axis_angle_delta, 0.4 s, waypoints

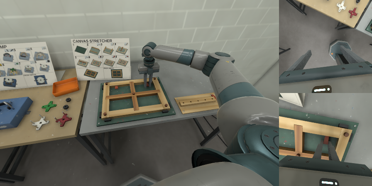R 647 -340 24, -4 1 -100, -23 -97 0, 22. L 340 433 302, 0 -1 -100, 28 -96 0, 128. Base. Head -25 46. Camera 128 -33 566, 63 -29 -72, -42 -91 0

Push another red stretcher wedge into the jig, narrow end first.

right position: 1.2 -0.4 -0.2; rotation: -0.11 -0.99 -0.01 1.5; gripper: 1.8
left position: 0.0 -0.1 0.1; rotation: 0.62 0.14 -0.78 0.2
base: 0.0 0.0 0.0
